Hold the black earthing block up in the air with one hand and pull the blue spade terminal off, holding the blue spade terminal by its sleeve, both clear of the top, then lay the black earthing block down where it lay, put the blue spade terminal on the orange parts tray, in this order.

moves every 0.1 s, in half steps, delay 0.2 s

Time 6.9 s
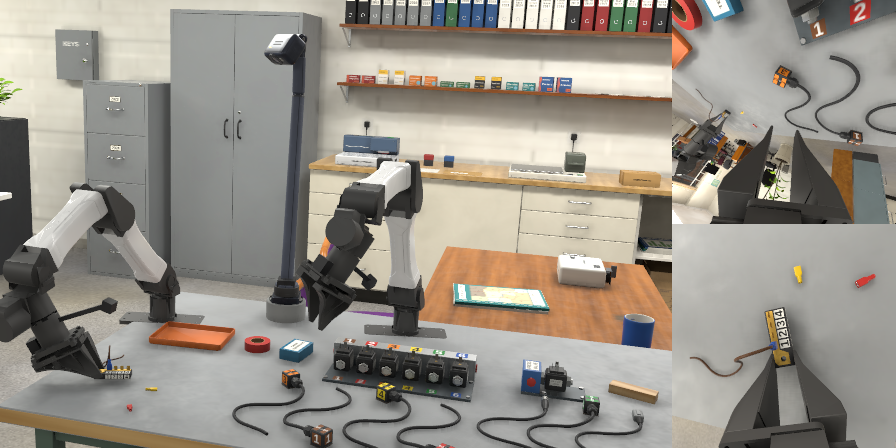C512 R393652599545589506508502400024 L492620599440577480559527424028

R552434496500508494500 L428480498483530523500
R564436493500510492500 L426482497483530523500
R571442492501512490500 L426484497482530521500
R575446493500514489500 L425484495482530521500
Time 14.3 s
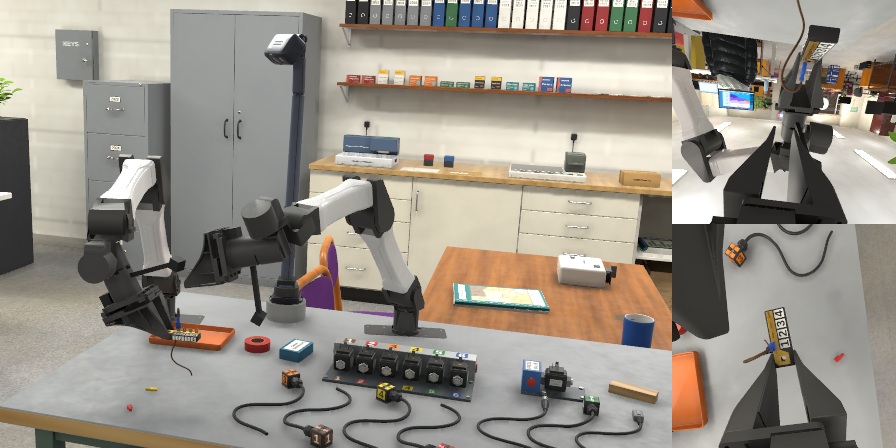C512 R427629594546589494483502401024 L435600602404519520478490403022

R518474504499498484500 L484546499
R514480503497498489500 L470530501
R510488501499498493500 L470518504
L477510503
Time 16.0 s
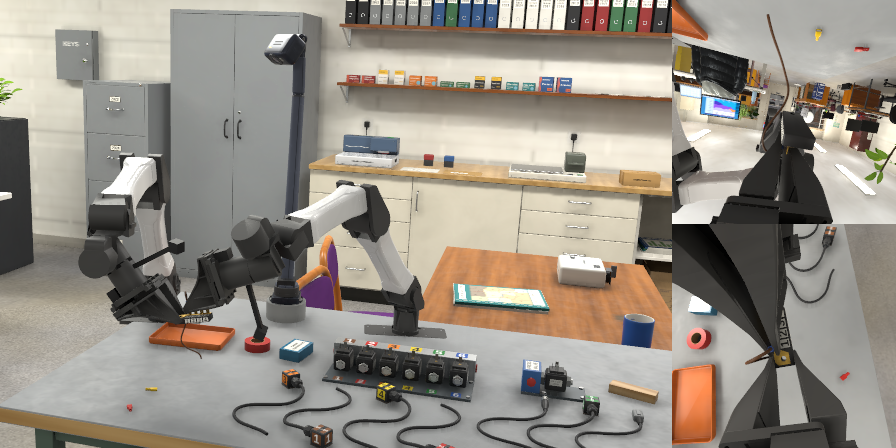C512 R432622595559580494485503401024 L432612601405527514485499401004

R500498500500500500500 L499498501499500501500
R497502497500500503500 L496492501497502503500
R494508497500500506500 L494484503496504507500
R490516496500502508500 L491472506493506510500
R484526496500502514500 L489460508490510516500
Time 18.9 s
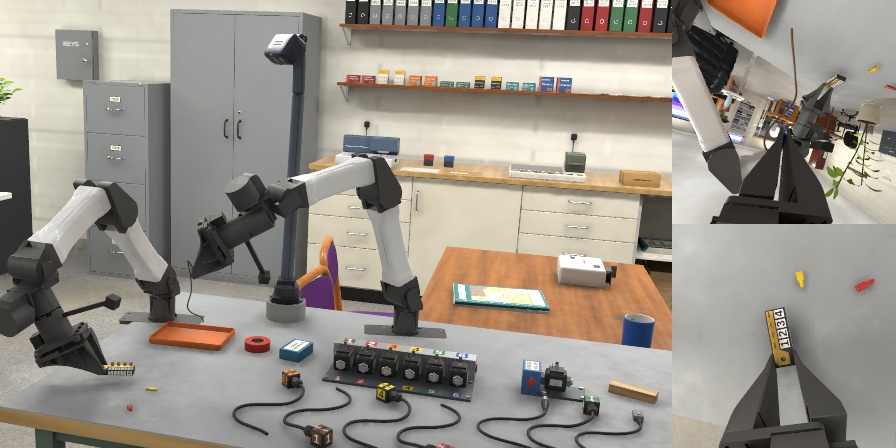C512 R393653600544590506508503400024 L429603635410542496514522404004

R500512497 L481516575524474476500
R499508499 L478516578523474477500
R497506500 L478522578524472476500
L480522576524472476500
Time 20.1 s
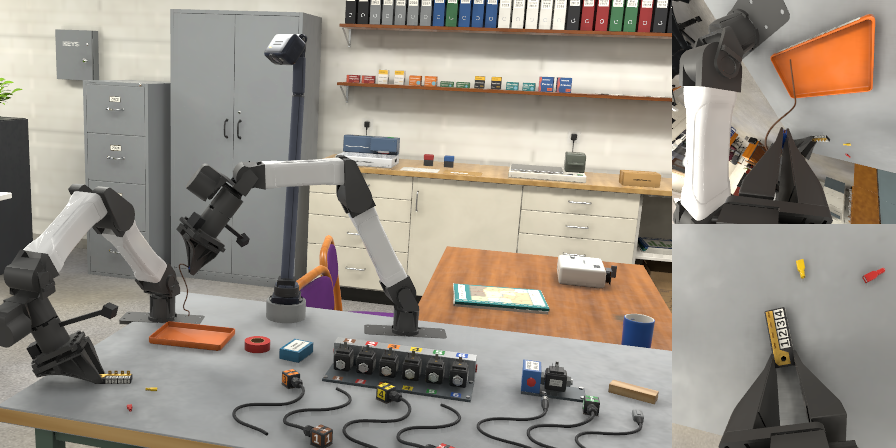C512 R392656600545589506508502400024 L420612668434574486560541431004

hold
hold
hold
hold
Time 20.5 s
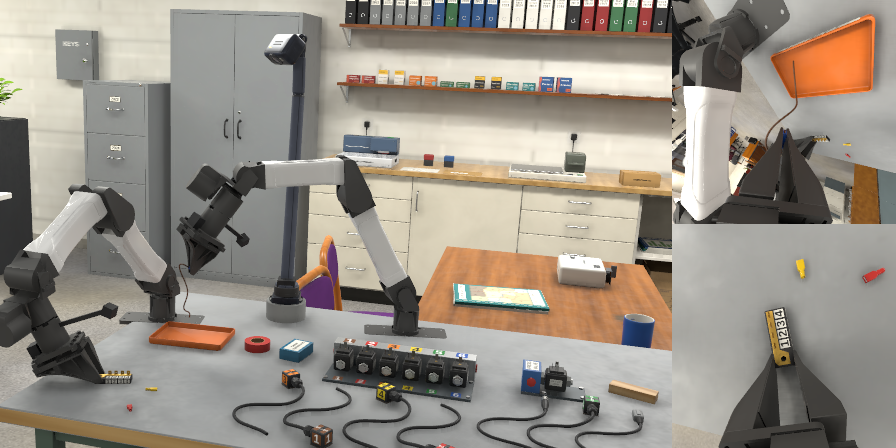C512 R392656600545589506508502400024 L420612668434574486560541431004

hold
hold
hold
R497506500501498501522 L501516499506492494500
L503534500510486487500
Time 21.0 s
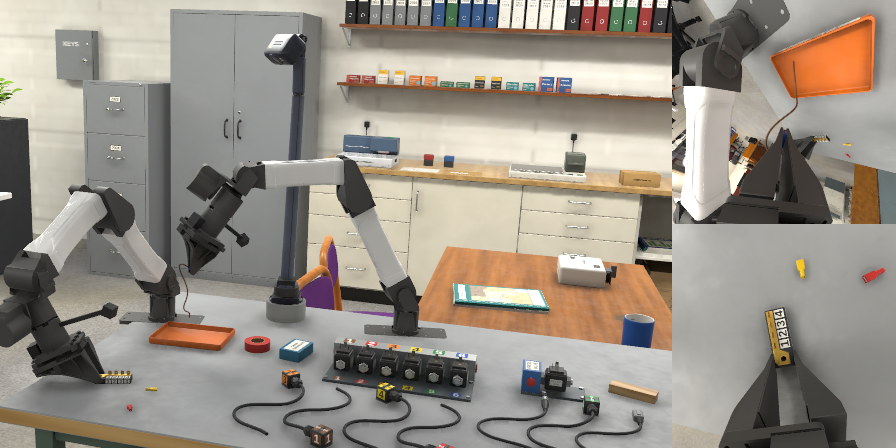C512 R392656600545589506508502400024 L420612668434574486560541431004

R497506494 L504552501514480480500
L506562497518474476500
L507570499520470475500
R496506490 L510572499520470472500
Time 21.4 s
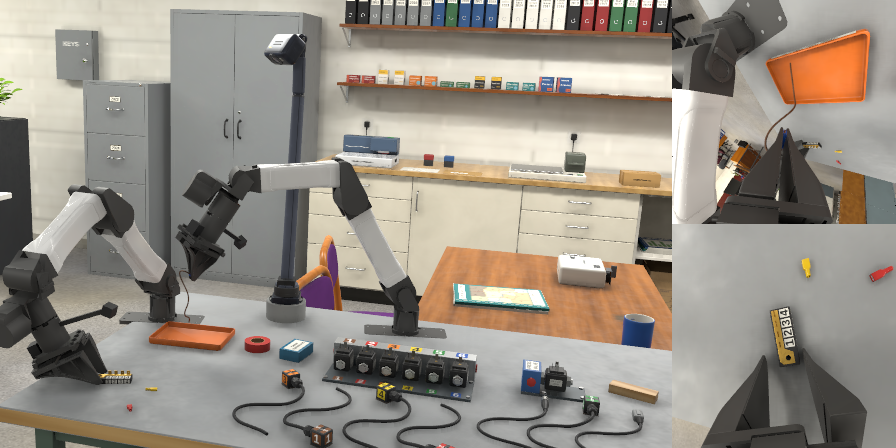C512 R392656601545589509509505401046 L420617668440579486567540438004

R492496489 L516574496520470472500
R484484490494502503500 L521576496520470472500
R479462498493500501500 L530576493518472473500
R473446510493500501500 L534576492518474473500
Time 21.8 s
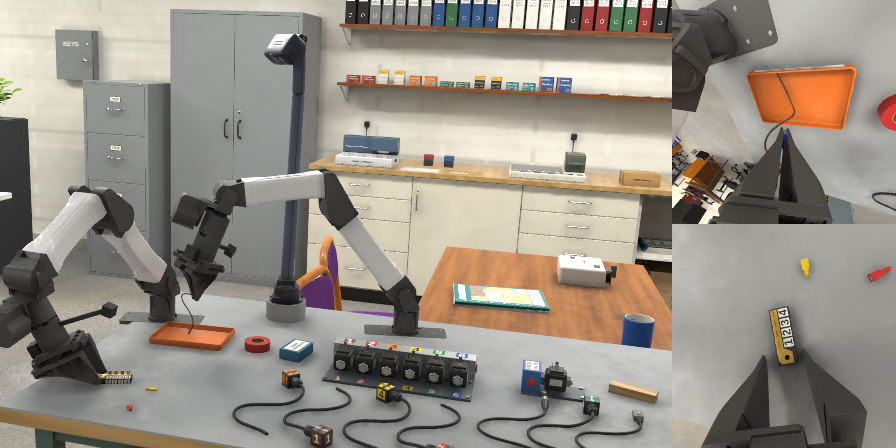C512 R391656601545589508509504401046 L422631668457590488584534458004

R470440515490500501500 L530572493516478479500
R472442520490500501500 L521564496511482483500
R479454518490500501500 L513550499507488490500
R487466516493500499500 L506536500504494493500
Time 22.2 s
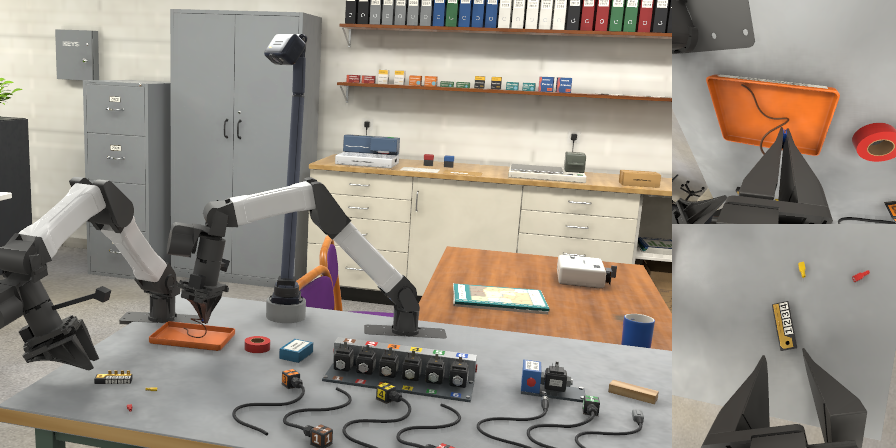C512 R387647602544590503509499400046 L427645667474596493594524476004

R494482511496500499500 L504522499
hold
R501496501
hold
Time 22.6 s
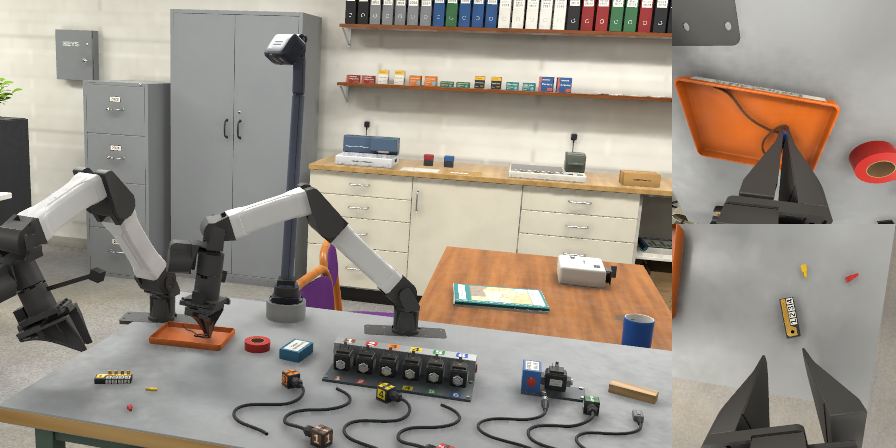C512 R384640604544590499509494401046 L428652667479598496596520482004

L503506497499498499515
hold
L504508499500500497500
hold
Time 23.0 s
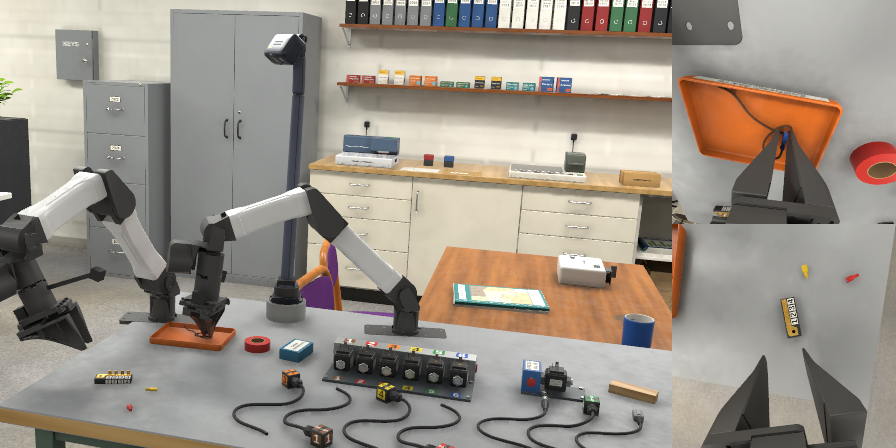C512 R384640604544590499509494401046 L428651667478597496596521483019

L508506497
L513490499
L518468501
L530440504499500501500
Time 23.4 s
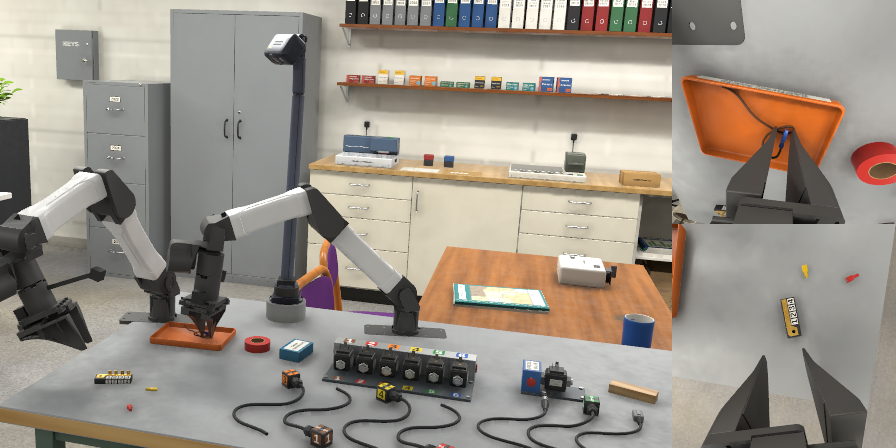C512 R384640604544590499509494401046 L428651667478597496596521483019

L538420504497500506500
L549416507496500510500
L552426507497500511500
L547444507497500511500
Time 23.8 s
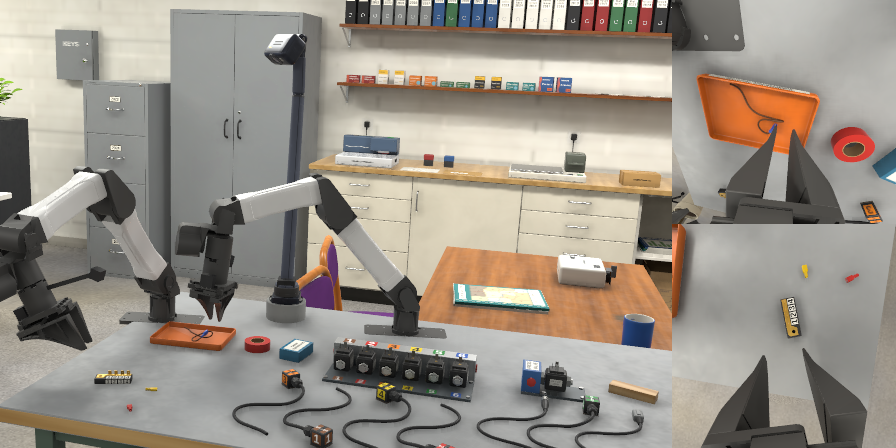C512 R384640604544590499509494401046 L435638668475597495596523483019

L534464506497500508500
L520480503
hold
hold
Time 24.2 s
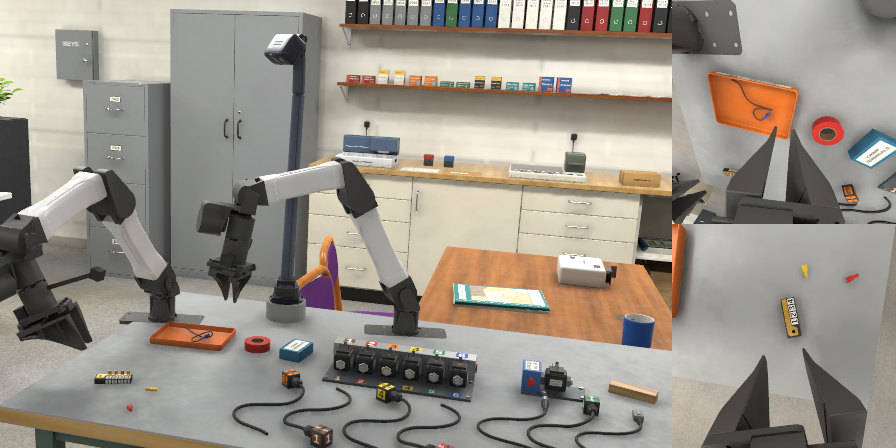C512 R384640604544590499509494401046 L441630669471595494594528482019

L500498500
hold
hold
hold
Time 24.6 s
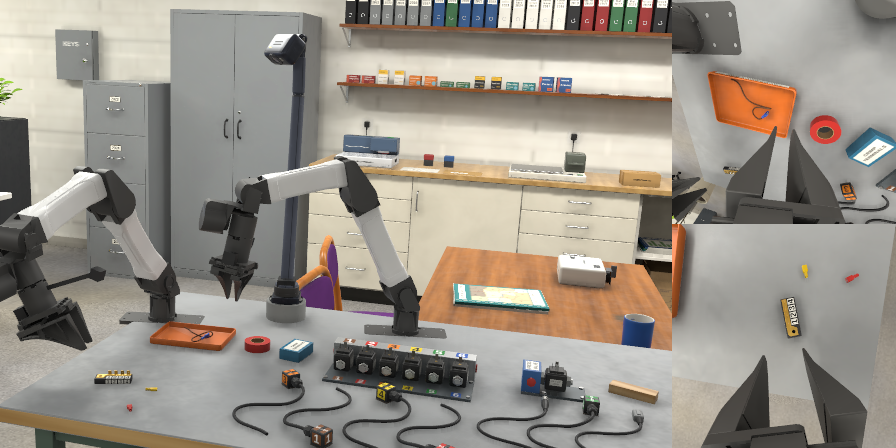C512 R384640604544590499509494401046 L442629669470595494594528482019

hold
hold
hold
hold
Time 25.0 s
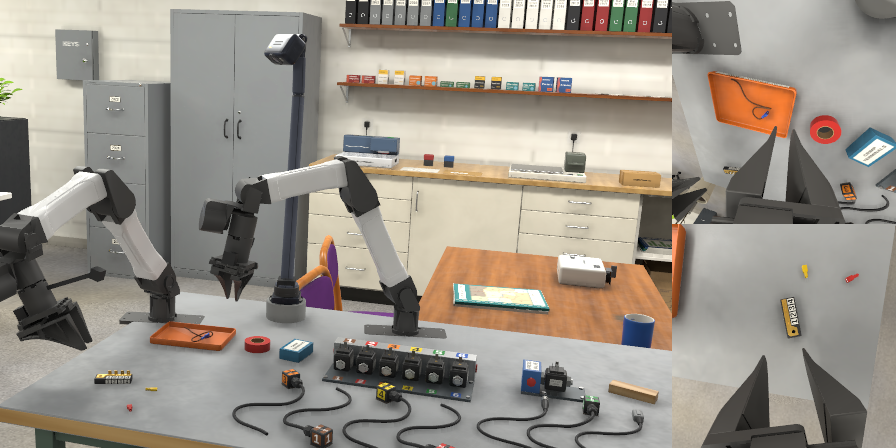C512 R384640604544590499509494401046 L442629669470595494594528482019

hold
hold
hold
hold
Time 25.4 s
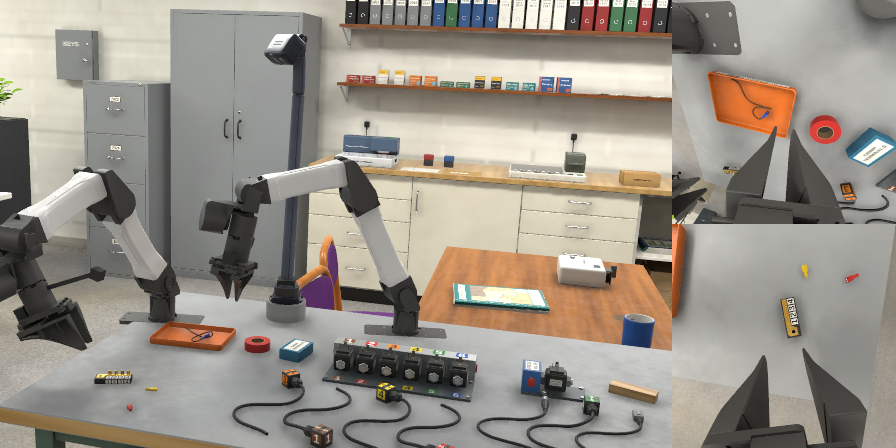C512 R384640604544590499509494401046 L442629669470595494594528482019

done
